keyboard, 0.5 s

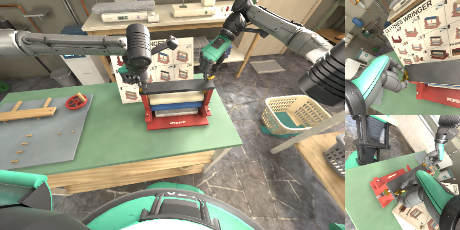R 150 325 430, -1 100 1, -81 0 -58, 12, tips 15 28 124, 15 66 125, 6 44 74, -10 40 66, -22 39 59. L -122 325 364, -1 100 0, 58 1 -81, 13, tips 15 -27 124, 15 -66 125, 6 -43 74, -10 -40 66, -21 -39 60. Base. Head 6 50. Camera 546, -1 82 58, 100 1 0

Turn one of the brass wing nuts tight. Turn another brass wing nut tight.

R> d1 f1 w2 e54 l1 x1 L> f1 e54 l1 x1
